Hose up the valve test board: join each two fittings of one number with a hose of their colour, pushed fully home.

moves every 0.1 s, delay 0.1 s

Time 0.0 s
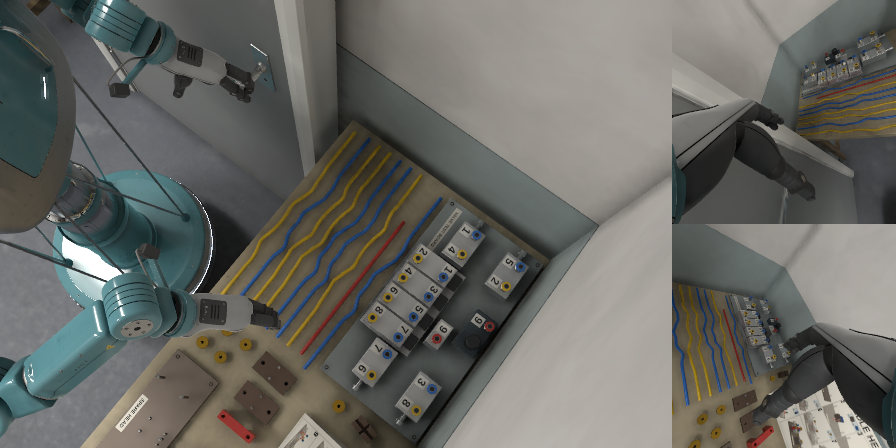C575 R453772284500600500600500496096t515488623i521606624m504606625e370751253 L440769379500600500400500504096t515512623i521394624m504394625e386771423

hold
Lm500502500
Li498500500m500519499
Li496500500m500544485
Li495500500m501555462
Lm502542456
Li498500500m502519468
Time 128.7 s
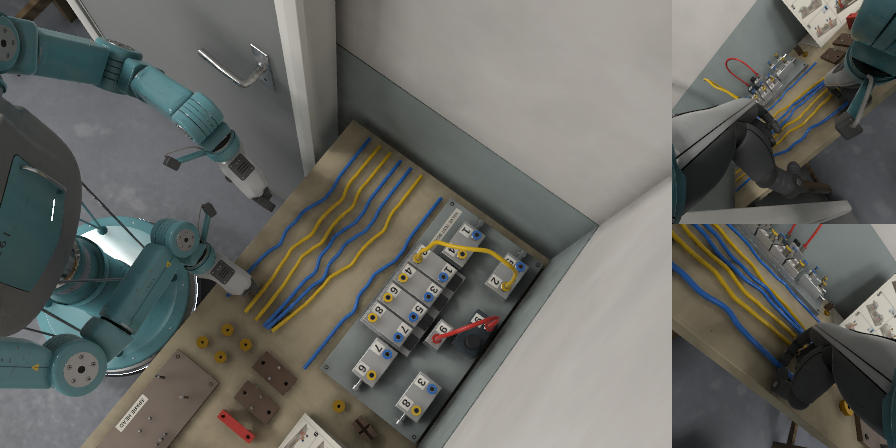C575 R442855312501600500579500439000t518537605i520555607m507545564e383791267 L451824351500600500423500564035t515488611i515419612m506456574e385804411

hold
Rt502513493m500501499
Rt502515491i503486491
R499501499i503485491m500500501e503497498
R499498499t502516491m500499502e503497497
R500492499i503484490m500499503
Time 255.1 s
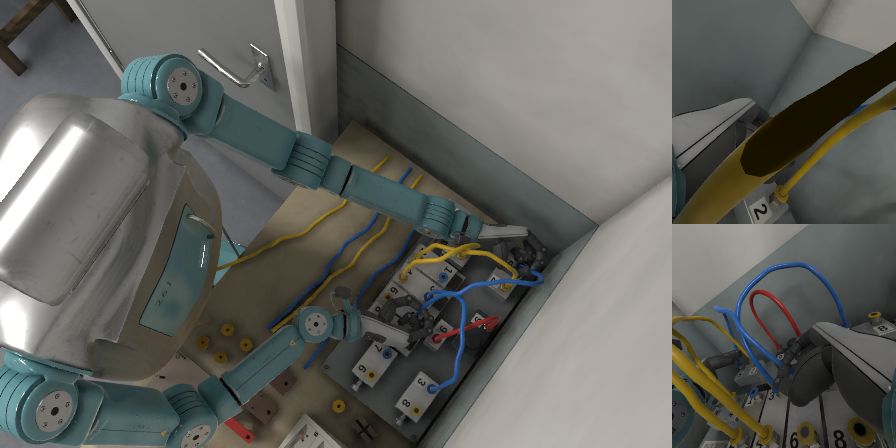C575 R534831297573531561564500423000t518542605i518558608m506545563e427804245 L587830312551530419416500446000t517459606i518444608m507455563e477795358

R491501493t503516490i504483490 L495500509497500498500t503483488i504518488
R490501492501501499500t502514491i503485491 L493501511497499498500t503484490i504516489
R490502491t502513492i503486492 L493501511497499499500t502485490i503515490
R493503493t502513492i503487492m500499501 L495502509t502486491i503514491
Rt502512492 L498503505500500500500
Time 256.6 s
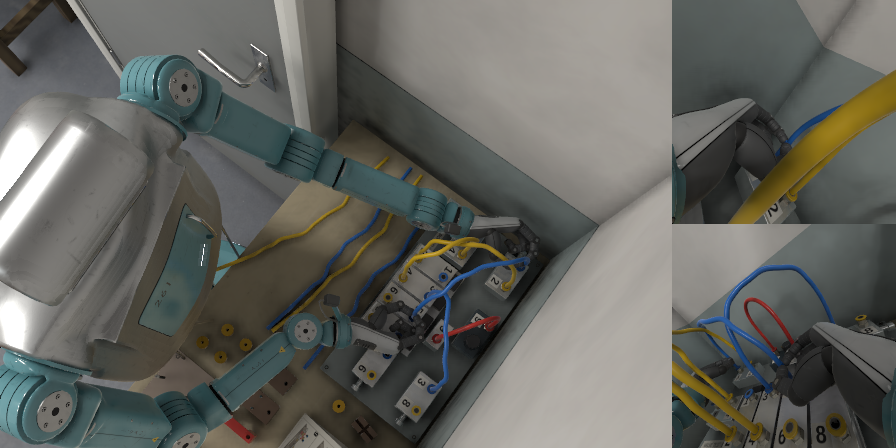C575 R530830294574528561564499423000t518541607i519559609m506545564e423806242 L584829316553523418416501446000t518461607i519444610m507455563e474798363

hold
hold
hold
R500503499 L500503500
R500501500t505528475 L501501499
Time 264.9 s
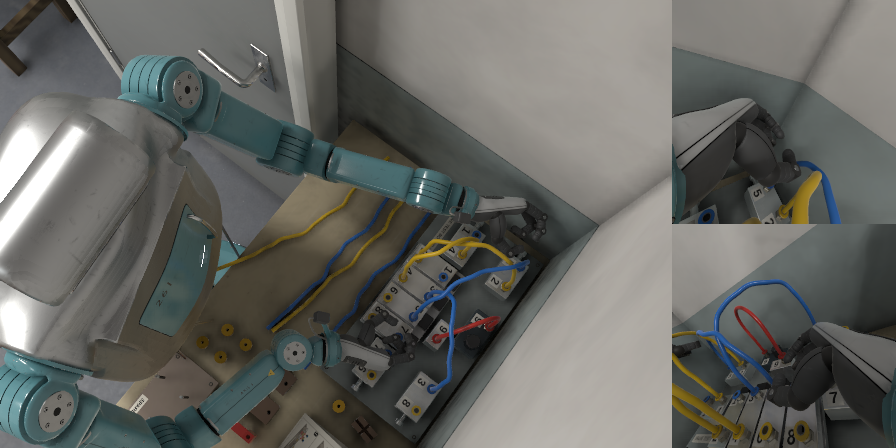C575 R524829286569534563567502426011t517528607i517566608m507544574e418806231 L582808320552544427419499441011t517472607i517434608m506457575e470801367

R488499484498496505500e495492474 L502458490517498510500
R484499479498496505500 L502467487515499508500
R483500477498497504500 L502478486512500506500e522476488
R489500485 L502490491507500504500e514484495
R496500495
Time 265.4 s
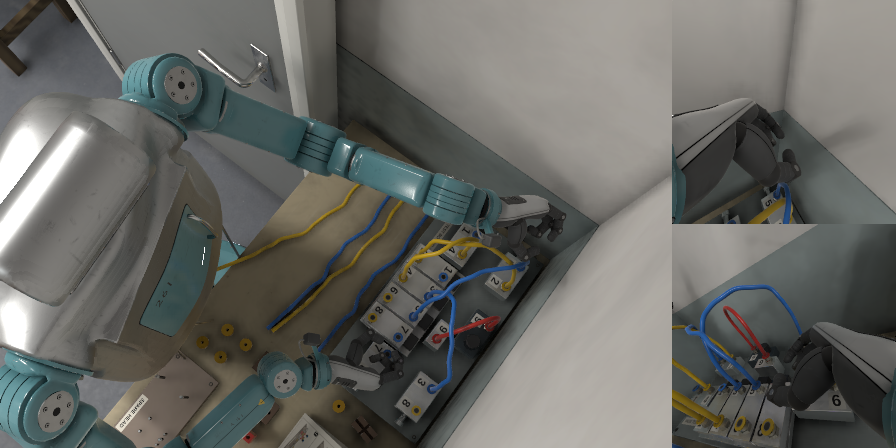C575 R517828277562542566571505430011t517528607i517566608m507544574e414802218 L582790315546569445422503438011t517472607i517434608m506457575e485789363

L500501501
hold
hold
hold
L500501500
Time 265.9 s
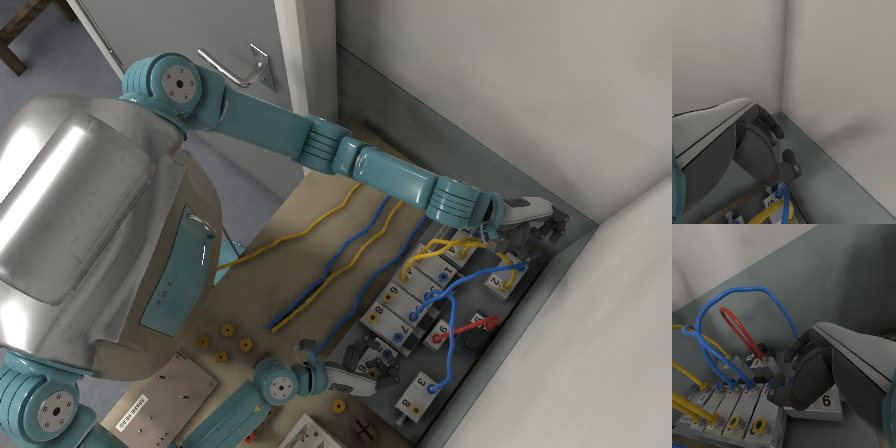C575 R516828276562543566571505430011t517528607i517566608m507544574e413802216 L583789315546571447422503438011t517472607i517434608m506457575e486787363

R501501501 L500502500
hold
R500500500
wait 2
B497499502
B488497507
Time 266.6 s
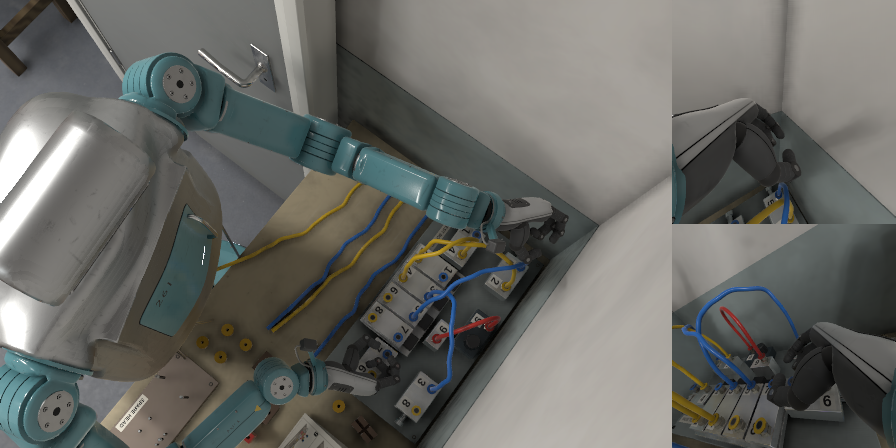C575 R516828276562543566571505430011t517528607i517566608m507544574e413802217 L583789315545571446422503438011t517472607i517434608m506457575e486787363

B477493515
B465489523
B455485529
B448482533
B443481537
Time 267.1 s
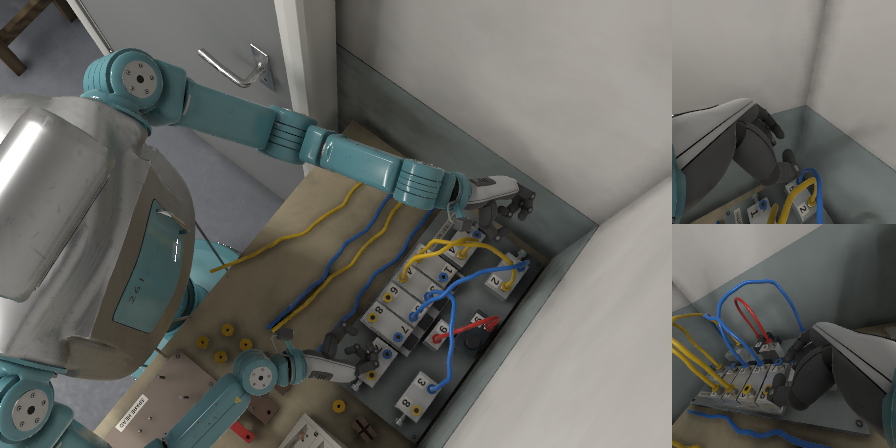C575 R503829284557543570576505435011t517528607i517566608m507544574e404802218 L567790327549571450426503433011t517472607i517434608m506457575e467787368

B441480539
B441480539
B444481537
B449483533
B457485528
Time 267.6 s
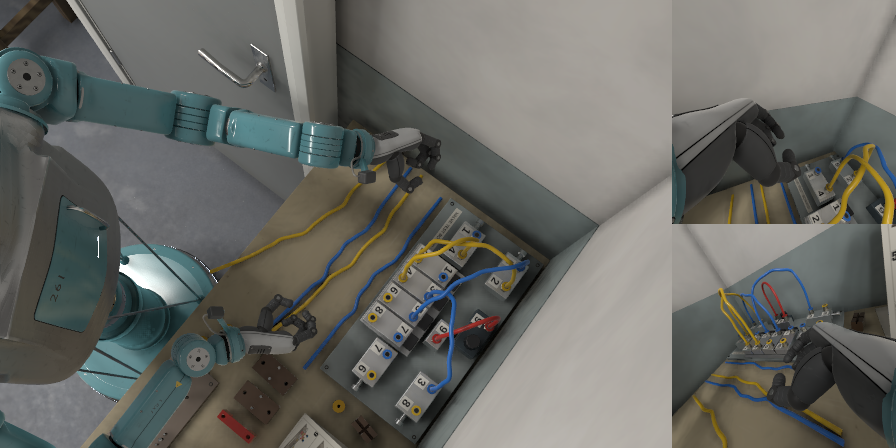C575 R472828298546543578584505447011t517528607i517566608m507544574e384802218 L529789350556571457436503423011t517472607i517434608m506457575e425787376

B467489522
B478493515
B489497507
hold
hold
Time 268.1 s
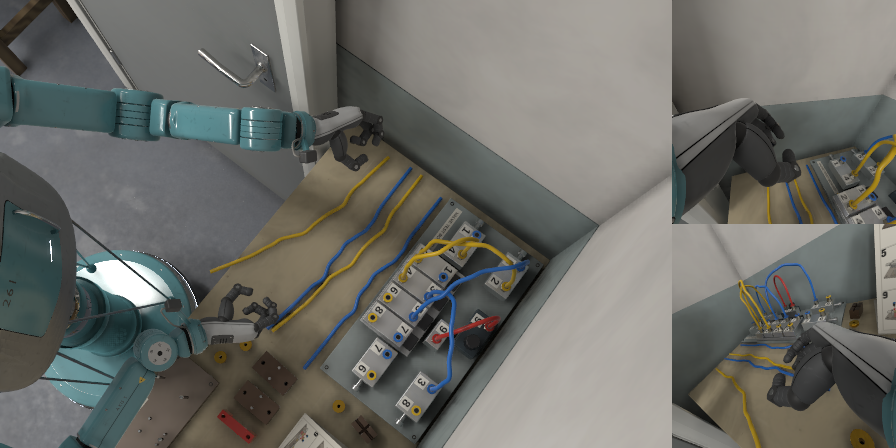C575 R456828303541543581588505453011t517528607i517566608m507544574e374802217 L509789359559571461442503418011t517472607i517434608m506457575e403787378

hold
hold
hold
hold
R504504496497494504500 L494508493504506500500
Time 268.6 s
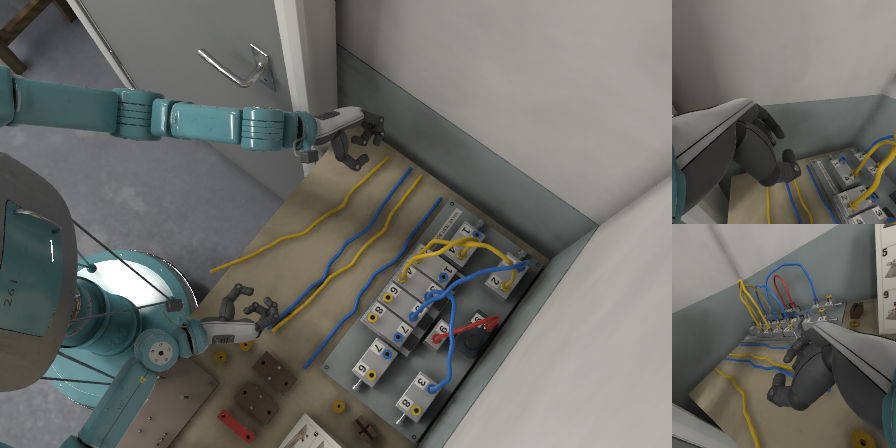C575 R456828303541543581588505453011t517528607i517566608m507544574e374802217 L510789359559571461442503418011t517472607i517434608m506457575e403787378

R507507491494489508500 L487514486507513500500
R508507490492487511500 L484517483509517501500
R507507492492488512500 L485516484509517501500
R505505493492490512500 L486514486509518501500
R504505494492492511500 L487513487509518500500t500501500
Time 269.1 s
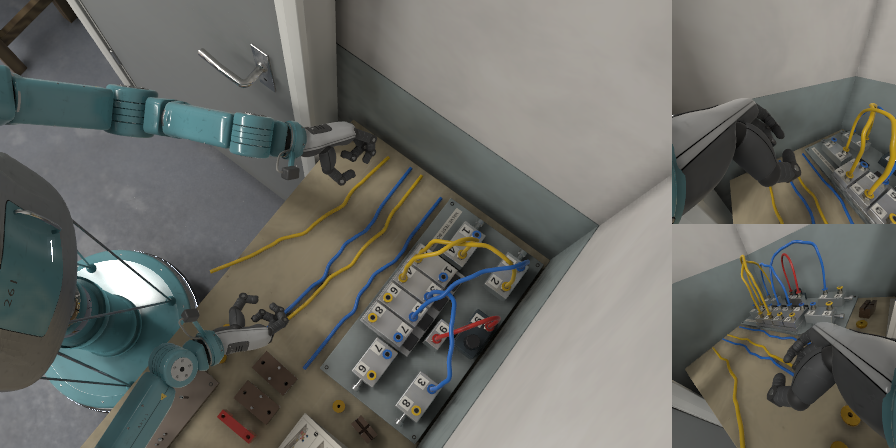C575 R458832300520555581593514467011t517528607i517566608m507544574e385791210 L503796353550576459426512433011t517472607i517434608m506457575e398791382

R502504496492493511500 L488512487509518501500
R502504497492495511500t500498500i500502500 L489511487509517501500t500502500i500498500
R501503498492497511500e521477505 L490510489509517501500
R499504499491498510500t500497500i500503500 L490510489509518501500t500503500i500497500
R499503500491499509500 L490508489509518501500
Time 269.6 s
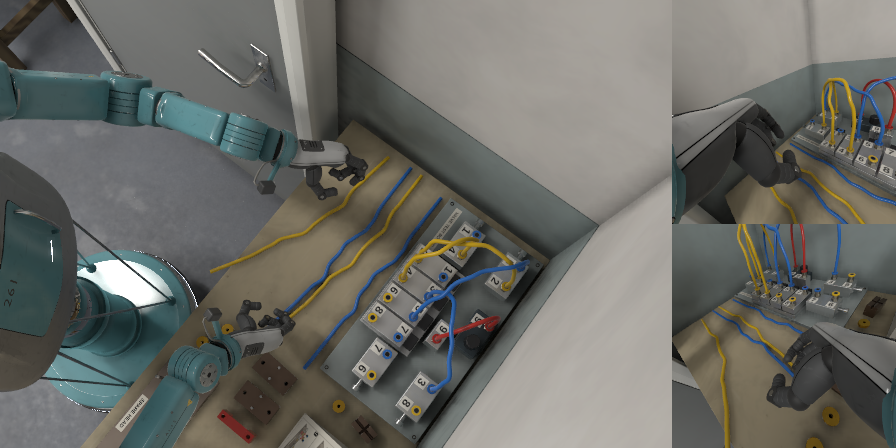C575 R459835297500568574592529474013t517527607i517567608m507544574e397777209 L496803346535584459409520463014t517473607i517433608m506457575e395791389

R499503501491500509500t500497500i500502500 L490508490509518501500t499503500i499498500
R499502501490502508500t499497500i499503500 L491507490509518502500t499503500i499498500
R498503502489503506500 L492508491510517502500i499498500
R497503502489504505500t499497500i499503500 L492508490510517502500t500503500i500497500
R497503502488505505500 L492508491509517502500
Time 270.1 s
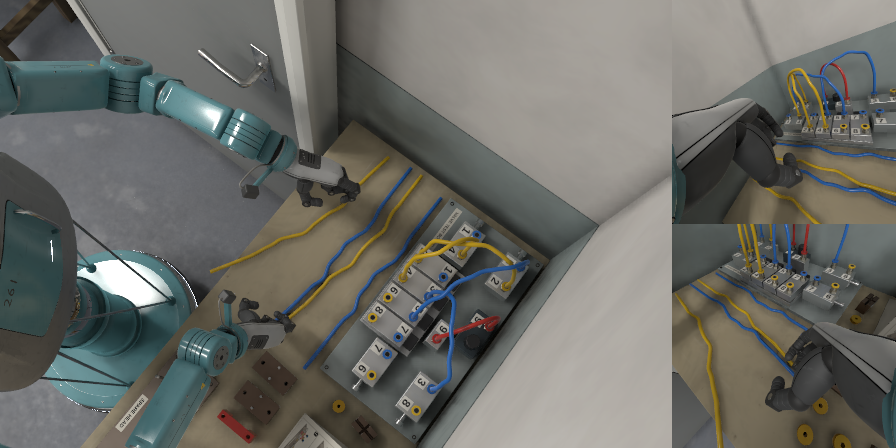C575 R458837297490579561587537467019t517523607i517571608m507544574e404772215 L491807341521591465402521498019t517477607i517429608m506457575e397788394

R497503503487506504500t500496500i500504500e512494521 L492508491509517501500t500504500i500496500e507488506
R497503504486506503500i500502500 L493508492509517501500t500502500i500498500e508488504
R497503503485507502500t500496500i500504500 L494507492509517502500t499504500i499496500e509490500
R497503503485507501500t500498500i500502500 L493507492510518502500t499502500i499498500
R497504503484508499500t499496501i499504501 L494508492510518502500t499504501i499496501
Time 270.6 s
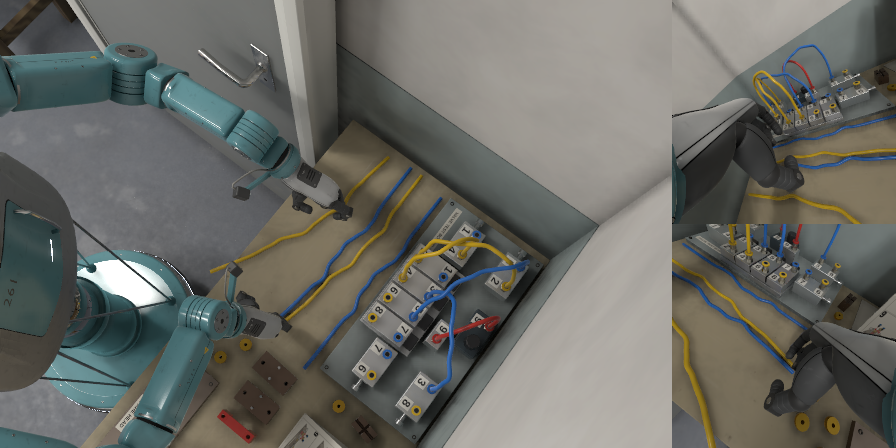C575 R456839298490590542580533449026t516519607i516575608m507544574e410769227 L486812336509597477406516531025t517481607i517425608m506457575e400782395

R497504504483508498500t499498500i499502499 L495508493510517502500i500498500
R496505505482507498500t499496503i499504503 L495508494510516502500t499504503i499496503
R497506505482507497500t499498502i499502502 L495508494509516502500t499503504i499497504
R497508504483506496500t500497503i500502503 L496510495508514501500
R497509503486505496500t500498502i500501502 L497511496507511501500t500501501i500499501
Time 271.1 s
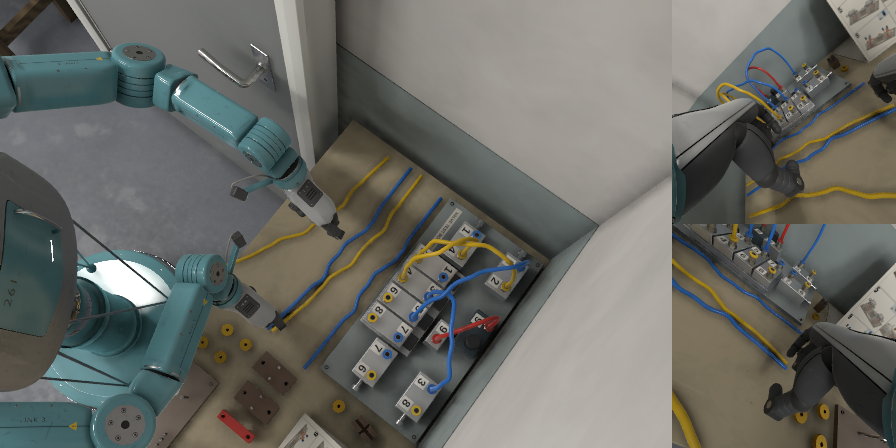C575 R455842299496599513572512432033t515514609i515580610m507544574e412770245 L483816333501600494421505561033t515486610i515420611m506457575e405778392

R498506502492503498500 L498507498504506501500
hold
hold
R500501500
hold
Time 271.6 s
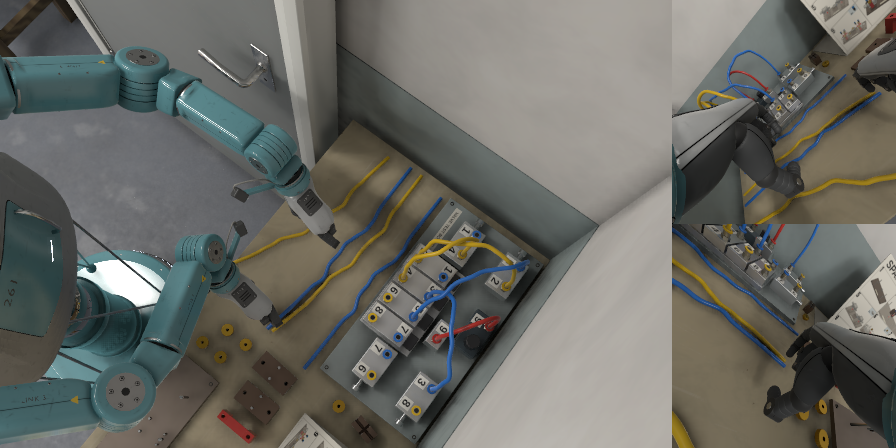C575 R454844299500600500569500427035t515512611i515581612m507544574e411772254 L482819333500600500427500569035t515487611i515419612m506457575e407777390

hold
L501500500
R501500500
L501500500
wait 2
R508504502500501500500e496506507
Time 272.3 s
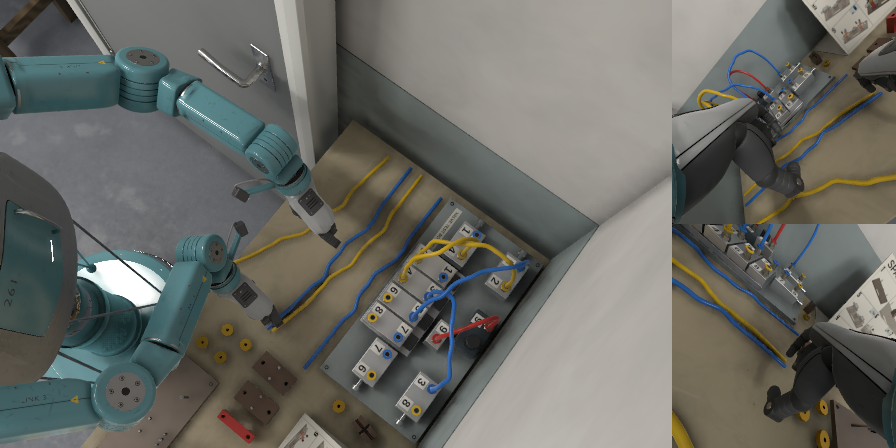C575 R454844299500600500569500428035t515512611i515581612m507544574e411772254 L483819333500600500427500569035t515487611i515419612m506457575e407777390

R514508504500502500500e492510515
R513513503500503500500e490513517
R509514502500503500500e490512515
R504513501e492509511
R502510501
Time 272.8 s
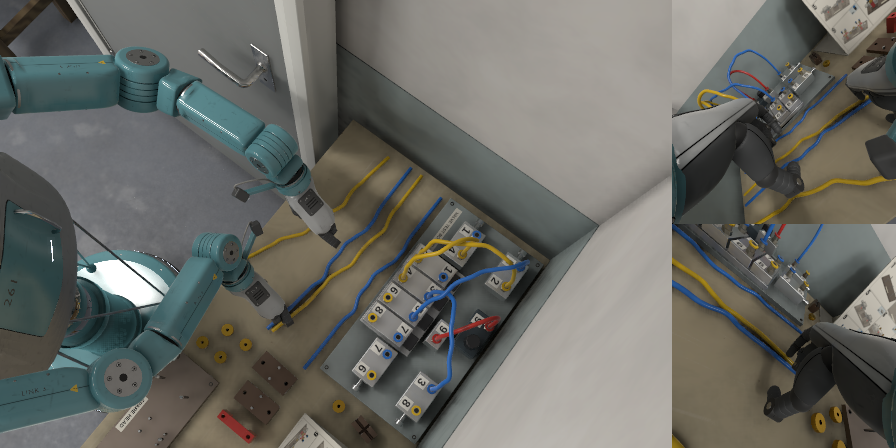C575 R460850300499600500566501425035t515512611i515581612m507544574e406777261 L483819333500600500427500569035t515487611i515419612m506457575e407777390

R501506500
R499505500
R498503501
R497503502
R496503505500500500500
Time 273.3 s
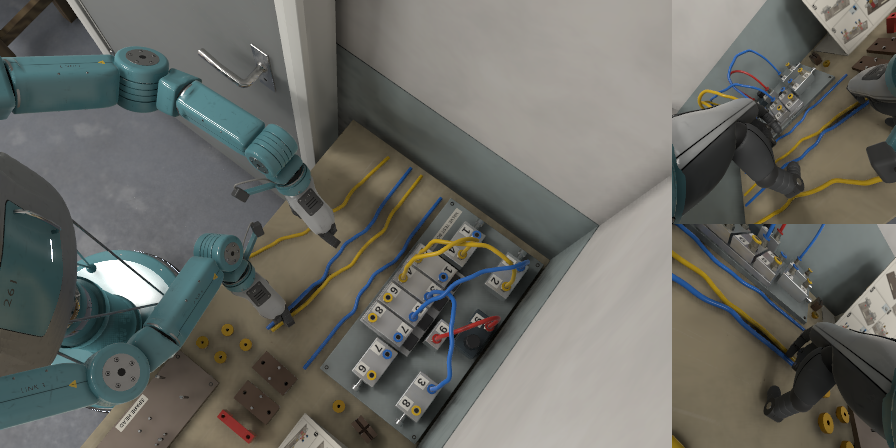C575 R460852301500600500566500425035t515512611i515581612m507544574e405778262 L482819333500600500427500569035t515487611i515419612m506457575e407777390

R494503507
R492501509
R491501510
R493501507
hold
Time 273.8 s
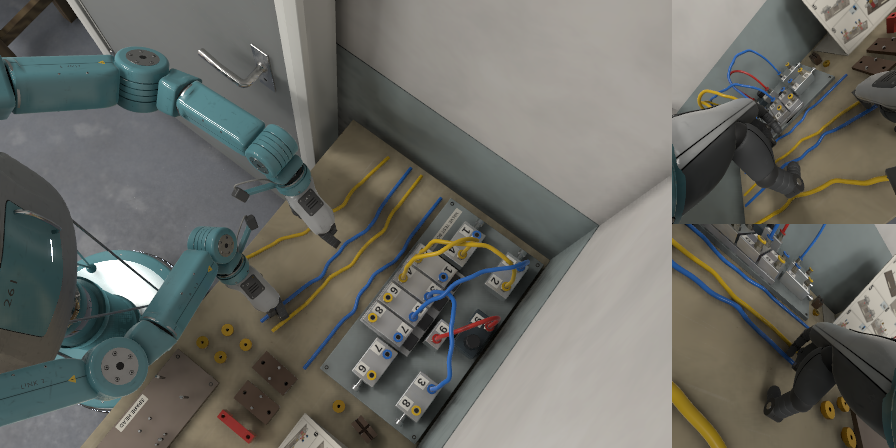C575 R456853304500600500566500425036t515512611i515582612m507544574e404779265 L483819333500600500427500569035t515487611i515419612m506457575e407777390

R499501501
Ri500498500
hold
hold
R501498498
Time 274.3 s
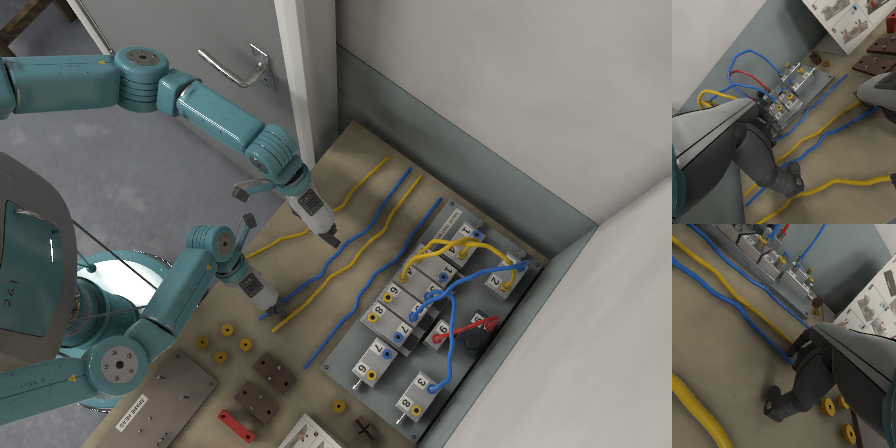C575 R456853305500600500566500425035t515512611i515581612m507544574e404779265 L483819333500600500427500569035t515487611i515419612m506457575e407777390

R503497496t500502497
R505498494t500503500i501496500m500500499
R505501495t500505500i501495499m500500497
R504503496t500501498i500499497m499500500
R502505498t501502496i500498496
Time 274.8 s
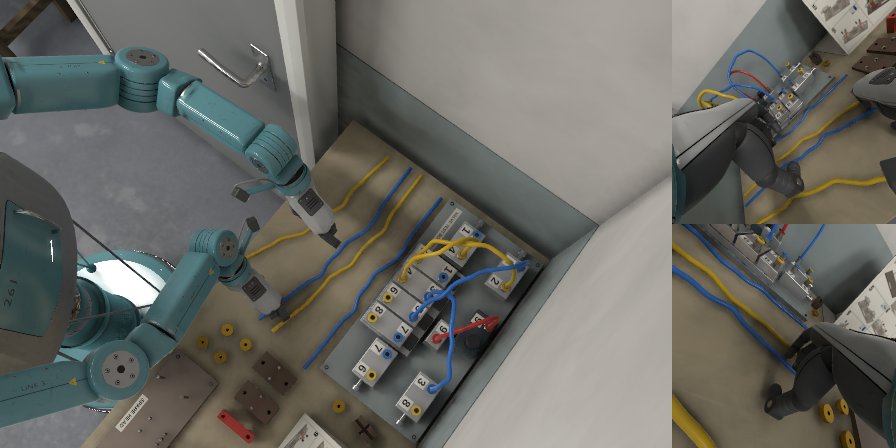C575 R458852303500600500566500425029t515516610i516577611m507544572e405779264 L483819333500600500427500569035t515487611i515419612m506457575e407777390

R500504500t501502497m500500502
R500503500t501504498i501497498
Rt501505500i501495500
R501502499t501505500
R501502499i500495500
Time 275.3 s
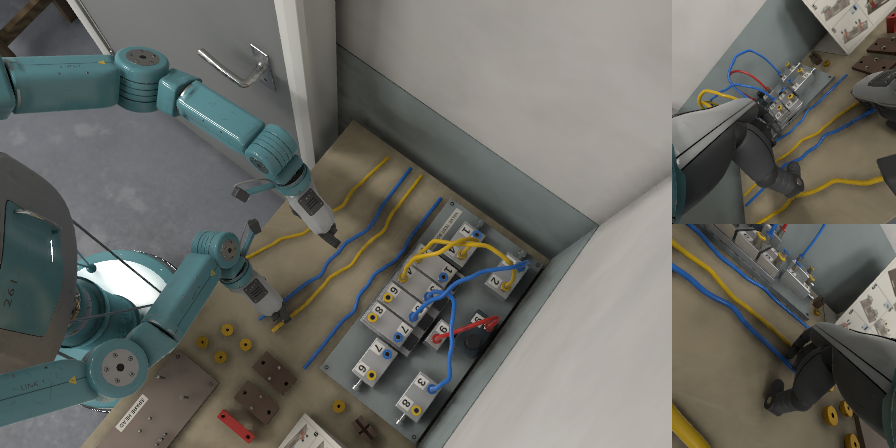C575 R458854302500600500566500425023t517520607i517573608m506544574e404779264 L483819333500600500427500569035t515487611i515419612m506457575e407777390

R500502499t500505500i500495500
R500502499t501507500i501495500
R501502499t501509499i501495500
R501503499i501495500
Rt500499500i500495500
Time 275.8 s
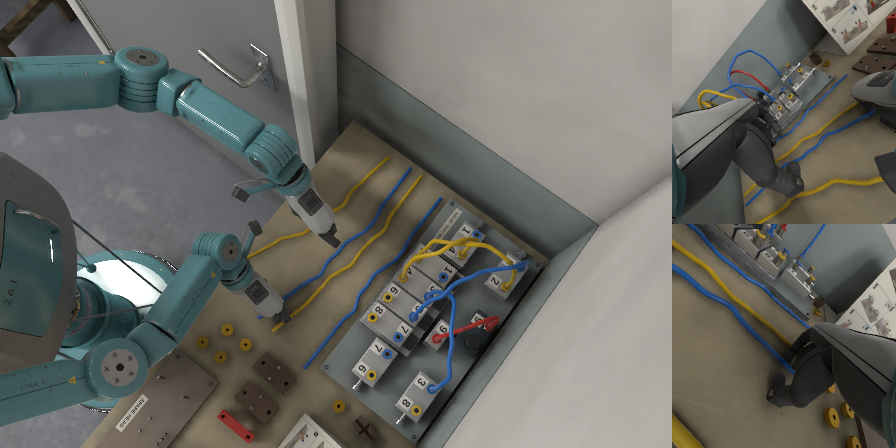C575 R459855302500600500566500425010t518530606i518566607m506544574e404779264 L482819333500600500427500569035t515487611i515419612m506457575e407777390

Rt500499500
Rt500500501i500496501
R499503501t500502501
Rt500504500
Rt500503499i500498499m500500499
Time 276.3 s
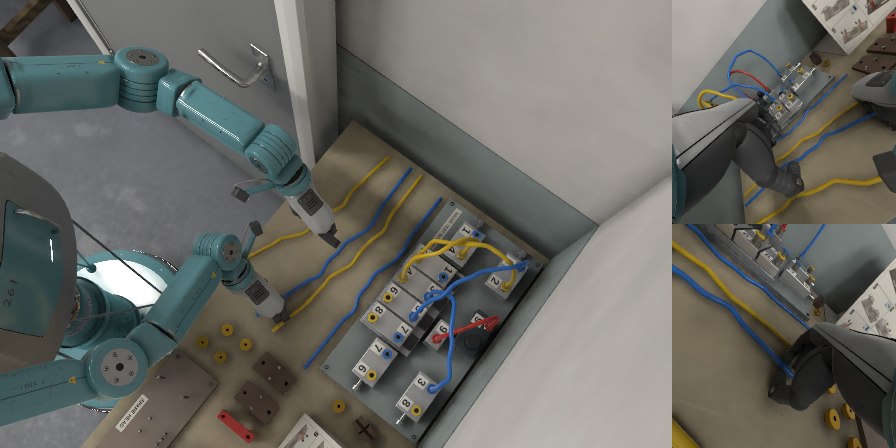C575 R459855302500600500566500425006t517531607i518561607m506544574e404779264 L482819333500600500427500569035t515487611i515419612m506457575e407777390

Rt501506497i501494497m500500497
Rt501509495i502490495
Rt501508496m500500497
Rt501506498i501494499m500500497
Rt500506498i501494498m500500497
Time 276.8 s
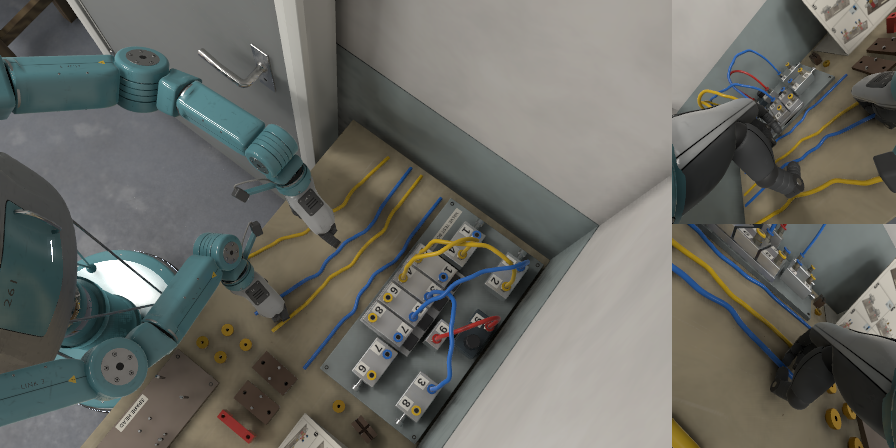C575 R459855301500600500566500425000t518537604i519556605m507544571e404780265 L483819333500600500427500569035t515487611i515419612m506457575e407777390

Rt500507497i501493498m500500497
Rt500508497i501492497m500500497
Rm500500497
Rt501508496m500500497
Ri502491496m500500497
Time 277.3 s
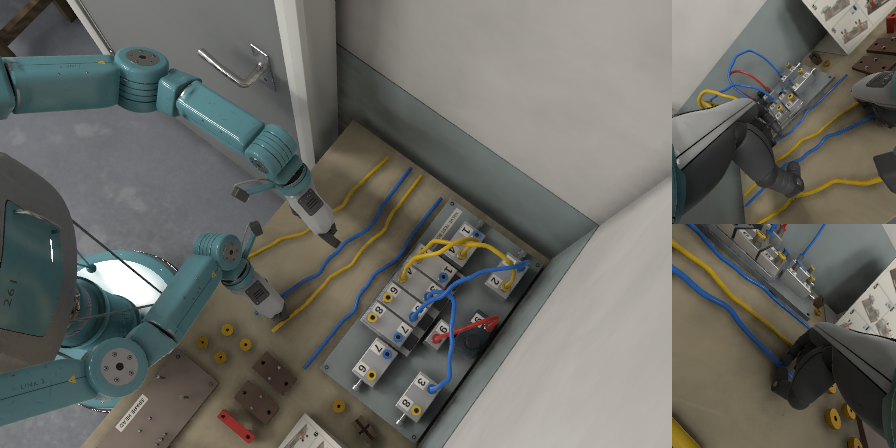C575 R459855302500600500566500425000t518538605i519556606m507544566e404779265 L482819333500600500427500569035t515487611i515419612m506457575e407777390

Rt501509496
R499501500t502516491i503485491m500501499
R499500501t503524483i504477483
R500495501t504526480i505475480
R500489500t504526480
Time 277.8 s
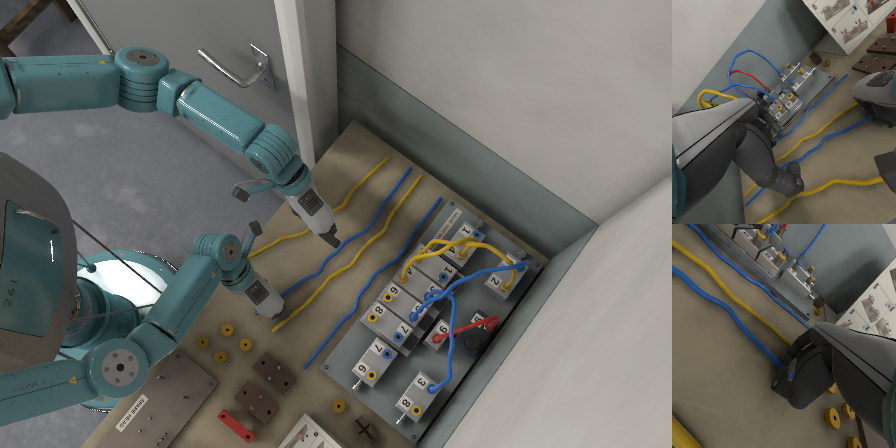C575 R459854302500600500566500425000t518539605i519555607m507545564e404779264 L483819333500600500427500569035t515487611i515419612m506457575e407777390

R498482496t504527479i506475479m500500499 L501504500
R494478491i506474478 L502513500
R488476485t505528478e511492467 L502521499
R482476477 L502525499
R476477469 L502525500500499500500
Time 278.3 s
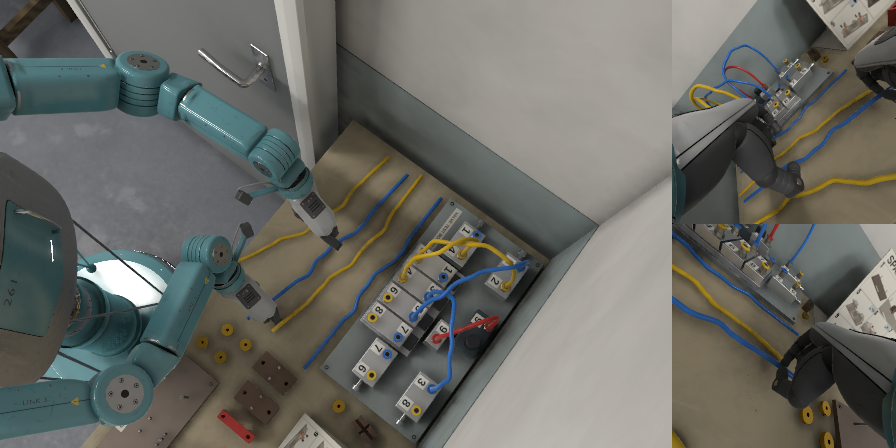C575 R455844297500600500566500425000t518539606i519555608m507545563e408777254 L483825333500600500427500569035t515487611i515419612m506457575e407778389

R472481463t505528476i507473476 L502523500
R470486461 L502521500500499499500
R469490460e493498454 L502520499
R469493460e490497456 L502518500500499500500
R469495460e487498457 L502516500
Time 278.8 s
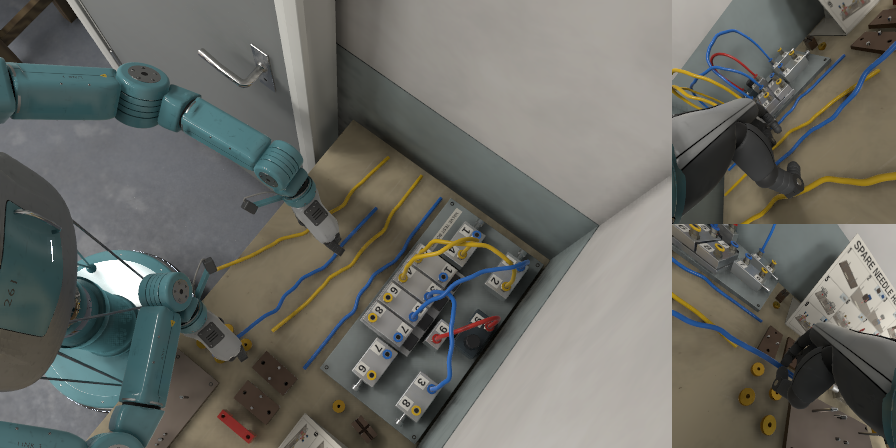C575 R440836278501600500566500425000t518539606i519555608m507545563e407776229 L484837333500600500426500568035t515487611i515419612m506457575e405782385

R470497462e485498460 L501514500
R473498465 L501512500
R477499470 L501510500
R481500476 L501508500
R487500484 L501505500
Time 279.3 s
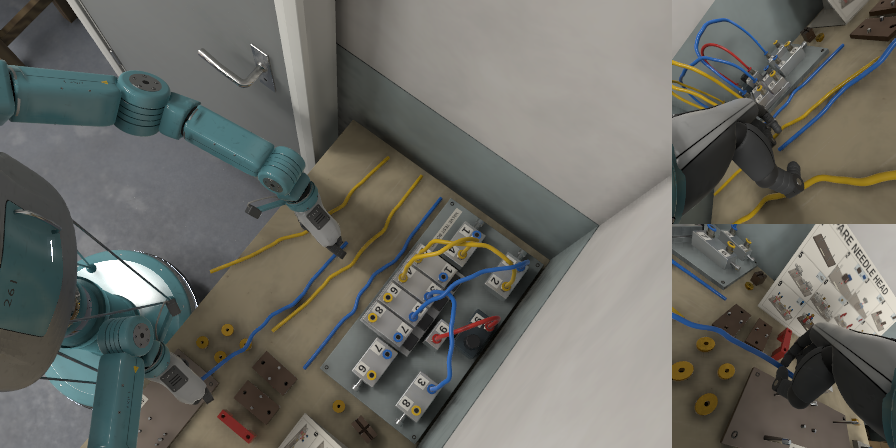C575 R426834260500600500566500425000t518539606i519555608m507545563e399775209 L485843333500600500426500567035t515487611i515419612m506457575e405783381

R494500492
hold
L500500500
hold
hold
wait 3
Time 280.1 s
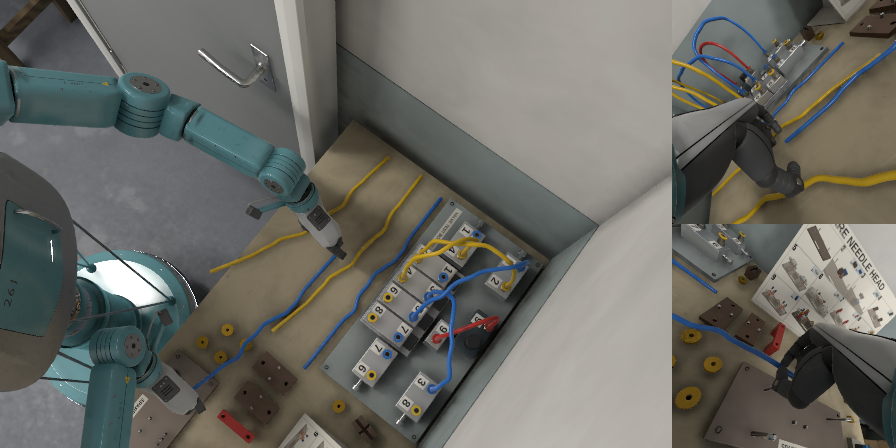C575 R423834257500600500566500425000t518539606i519555608m507545563e396774205 L485844332500600500426500567035t515487611i515419612m506457575e405784381

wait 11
L498504491
L497508483
L497513482
L498515487t500498497i500502497
L499515493t500497500i500504500m500500499
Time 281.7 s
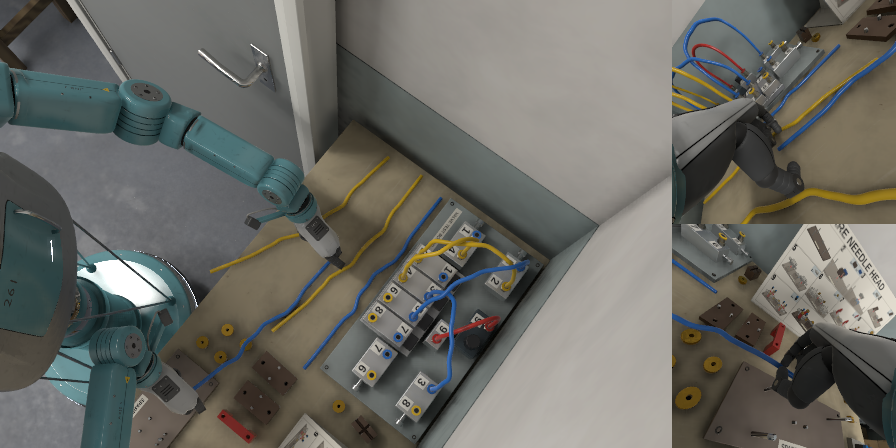C575 R423834257500600500566500425000t518539606i519555608m507545563e396774205 L484847327500600500426500567035t515487611i515419612m506457575e406784377

L500512498t501498497i501502497m500500499
L500509500t500499499i500501499
L500506501t500496499i500504499m500500498
L500504500t501496498i501503498m500500501
L500503500i501503498m500500501
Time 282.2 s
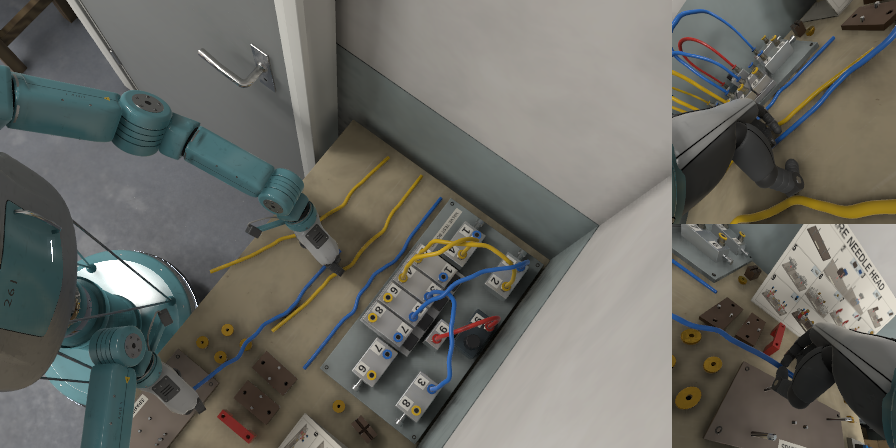C575 R423834257500600500566500425000t518539606i519555608m507545563e396774205 L484853326500600500426500567030t515484608i516422609m506457573e406785373

L500502500500501500500
L500502500t500496500i500505500
hold
L499502500t501494500i500499500
Lt501494500i500501500
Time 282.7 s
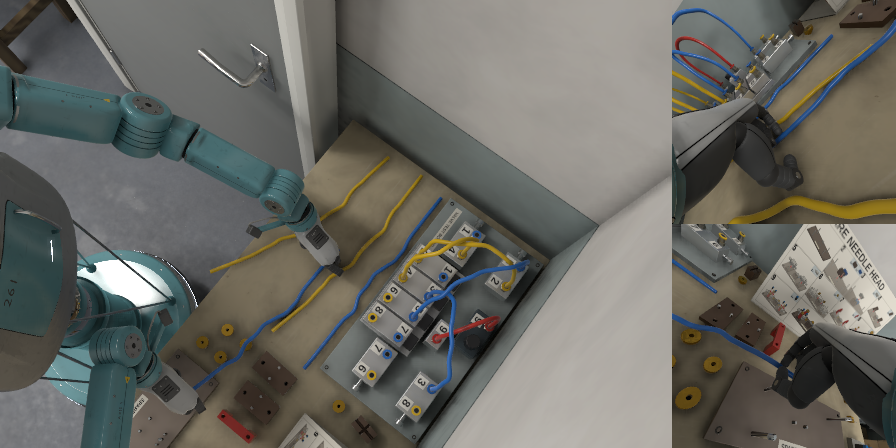C575 R423834257500600500566500425000t518539606i519555608m507545563e396774205 L484854326500600500427500568021t516478607i517428608m506457574e406785372

L500502500t500501499i500503499m500500499
L500502500t500499498i501508498m500500497
L500503501t500494497i502511496
Lt501492498i502510497m500500497
L500501500t501492498i501508498m500500497
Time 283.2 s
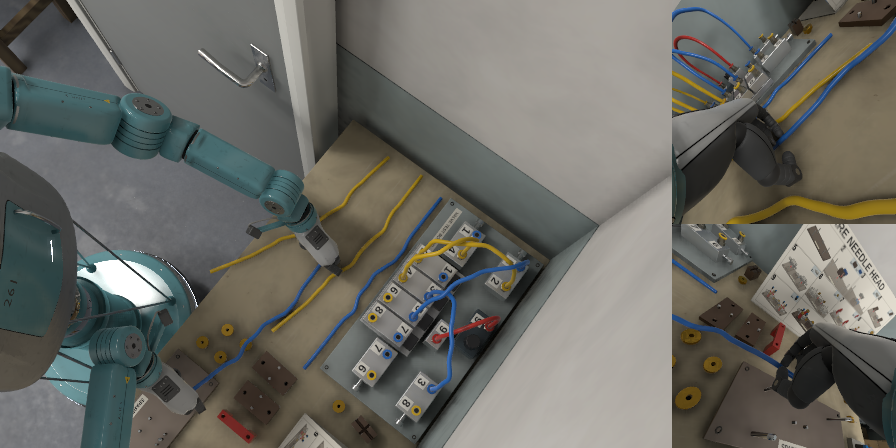C575 R423834257500600500566500425000t518539606i519555608m507545563e396774205 L484855326500600500427500568013t517474605i518435605m506457572e406785371

Lt501494499i501506500m500500497
Lt501495499i501505500m500500497
Lt501495500i501505500m500500497
Lt501494499i501505499m500500497
Lt500493499i500506499m500500497
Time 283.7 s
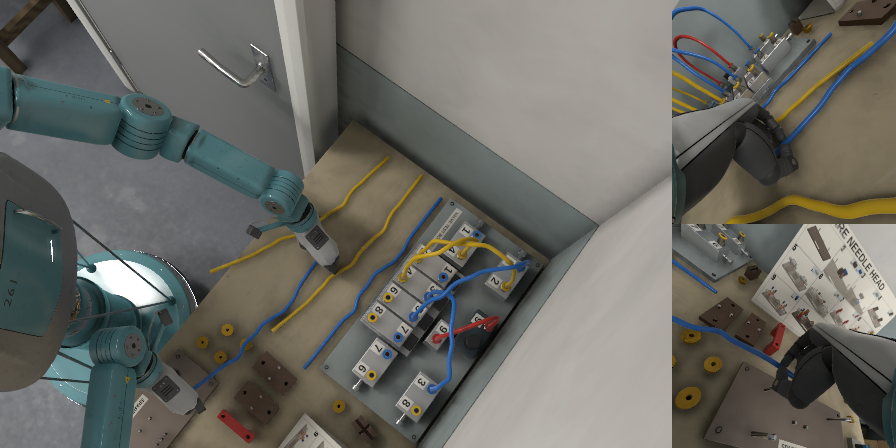C575 R423834257500600500566500425000t518539606i519555608m507545563e396774205 L484855326500600500427500568000t518464603i520444604m506456567e406785371

Lt500493497i500507498m500500497
Lt501493497i501508498m500499498
Lt501492496
Lt501491496i502508497m500499499
Li501508496
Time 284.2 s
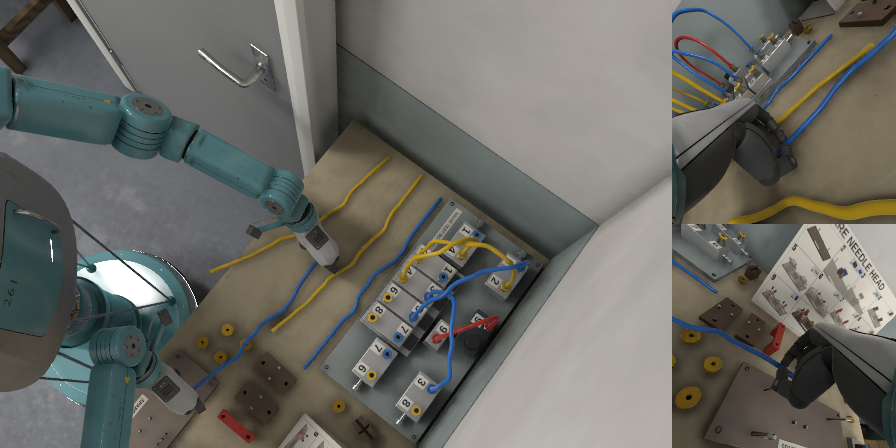C575 R423834257500600500566500425000t518539606i519555608m507545563e396774205 L484855325500600500427500568000t518463605i519446606m506456563e406785371

hold
hold
hold
hold
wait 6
L500501501t501488494i502511494
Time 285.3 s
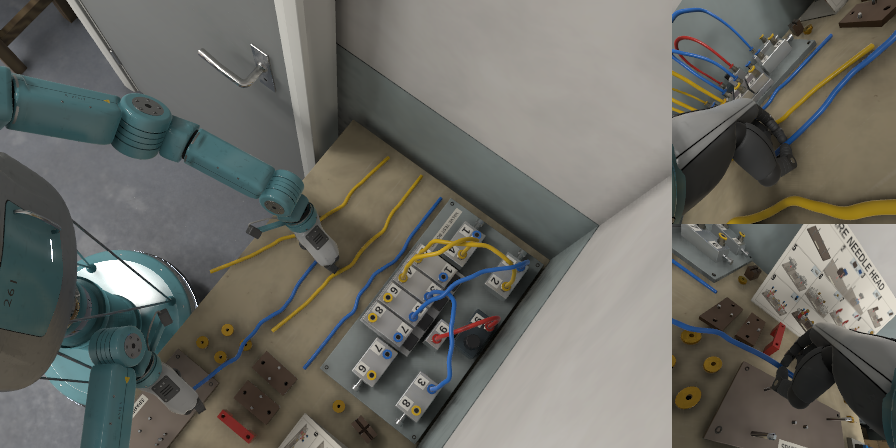C575 R423834257500600500566500425000t518539606i519555608m507545563e396774205 L484855325500600500427500568000t518463605i519446606m506455563e406785371

L500498501t503479487i504519487m500500501
L500492501t505473480i506524480
L500486500500499500500t504473479i505525479
R502496501502497500500 L501481499499497499500t505473479
R504493501504493499500 L502480499498495499500i506526478m500500499
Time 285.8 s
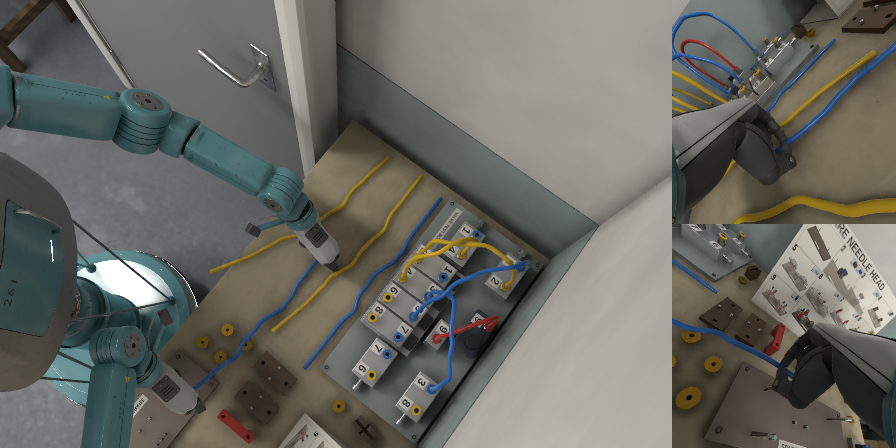C575 R423834257500600500566500425000t518539606i519555608m507545563e396774205 L484851326500600500426500567000t517462606i519446607m506455564e405785374

R505493501507488498500 L502483499496491499500t505472478
R505495501509485498500 L502488499495488499500
R505496501510484498500e487483475 L502491499494487499500t505472477i506527476
R506496502510483497500 L503491498494486498500
R507496502510483496500 L503491499494486499500
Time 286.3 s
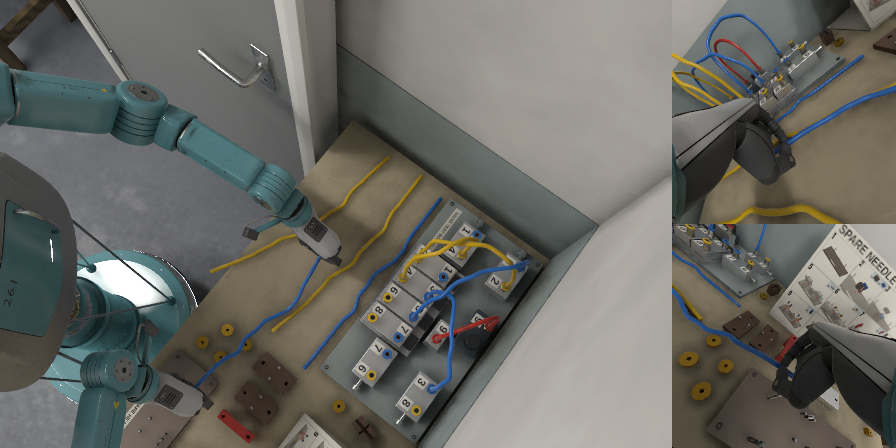C575 R426831258501599515582507444000t518539606i519555608m507545563e392768196 L485843325503600492415507552000t517461606i519446608m506455563e403787378

R508496502510483496500 L503490499494486499500
R509496503510483496500 L504490498494485500500e496505501
R510496503510483495500 L504490497493485500500e497505499
R511496504510483494500 L505490497493485500500
R511496505510483494500 L505489497492485500500
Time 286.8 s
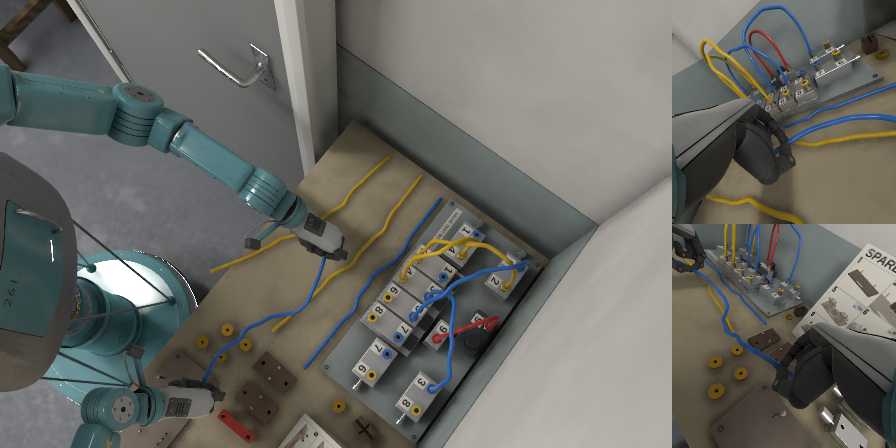C575 R431829261502594534597506477000t518539606i519555608m507545563e382761184 L488837323508598481403512523000t517461606i519446608m506455563e400791378

R513495506510484493500 L506488497492484501500
R515494507509484492500 L507487496491484501500
R516494508509485492500 L508487495491484501500
R518493509510486491500 L509485494490484502500
R520492511510488490500 L510483494489484502500
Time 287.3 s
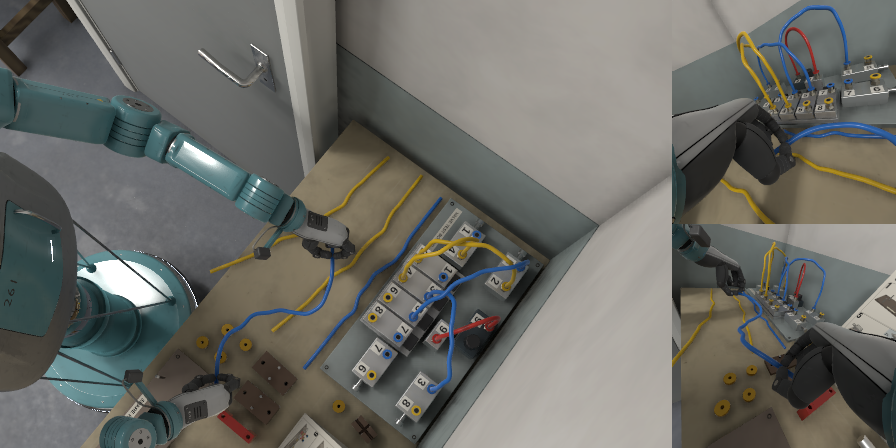C575 R438826264502588548600496503000t518539606i519555608m507545563e379759181 L491831321513594469401512495000t517461606i519446608m506455563e399792374

R521491512509490490500 L511483494488484502500
R523489514509494490500 L512482493486485502500
R525487515509497489500 L513480492486487501500
R527485519510501489500 L515478491485488500500
R529483520510506490500e504528516 L517475490484489500500
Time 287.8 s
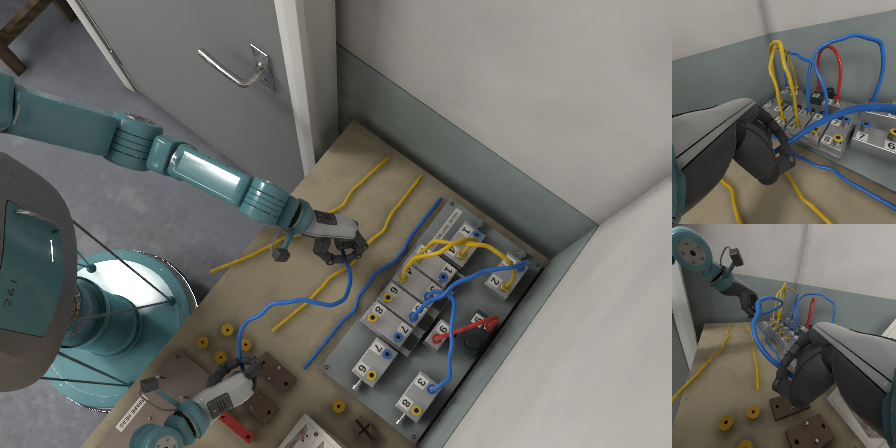C575 R451820272511578562596475513000t518539606i519555608m507545563e380764184 L498821316520585451406503467000t517461606i519446608m506455563e401792367

R530481521511511493500 L518474490484491499500
R530480521512515495500 L517475490485494497500
R527480521511517497500 L516477490487496495500
R524480520511517499500 L514478491489497495500
R522480519511517500500 L513480491490498495500
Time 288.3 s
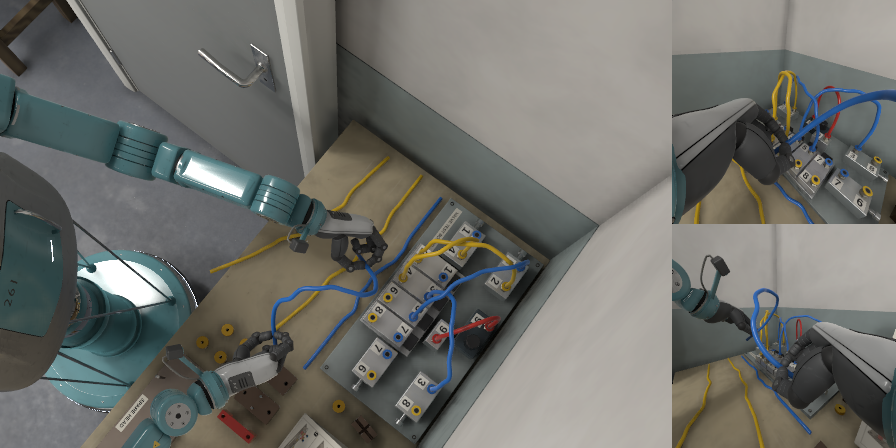C575 R468808284536561571592466482000t518539606i519555608m507545563e384782198 L508806310531567432411496455000t517461606i519446608m506455563e405787360

R520481518510517501500 L513480492491499494500e506491498
R519480518510517503500 L513482492492500494500e507490501
R518479519511517504500e516510534 L513481493493500493500e508489502
R518479519511516504500 L512482493494500493500e507491500
R517478518510516505500 L512481493494500493500
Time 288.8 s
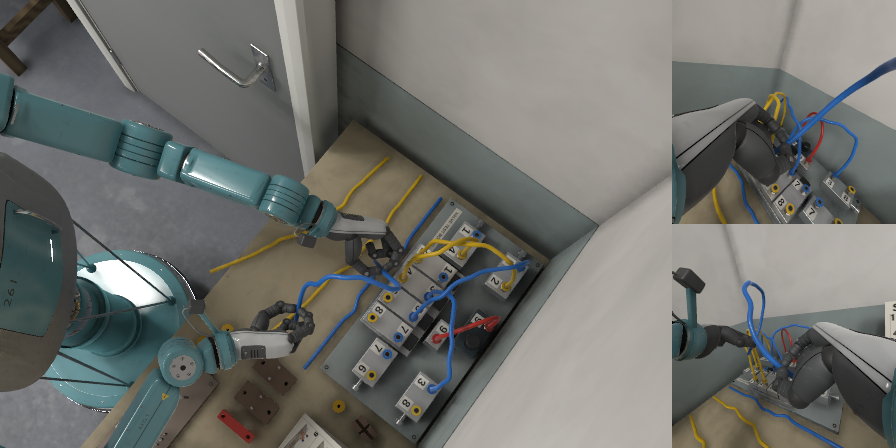C575 R478798293553550568584477452000t518539606i519555608m507545563e389788211 L515796306538554424411499455000t517461606i519446608m506455563e408783359

R516477518510516506500 L512481492494500493500
R516476519511515506500 L512480492495501493500e508486499
R516476519510514506500 L511481493496501493500e509485500
R514478517509513505500 L510483495497500494500e508486499
R508486511505508503500 L506490496498500496500
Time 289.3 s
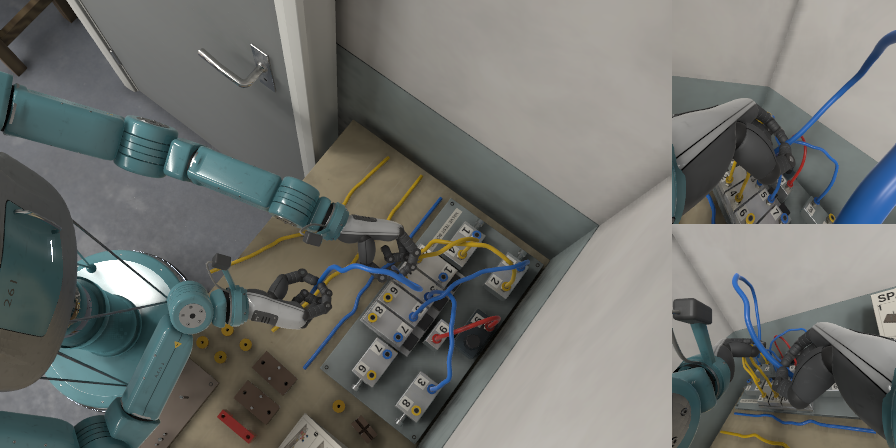C575 R488784303567544560568498427000t518539606i519555608m507545563e400788236 L521785301543541420411507456000t517461606i519446608m506455563e412775358

R503495503502503501500
L500500499
hold
hold
hold
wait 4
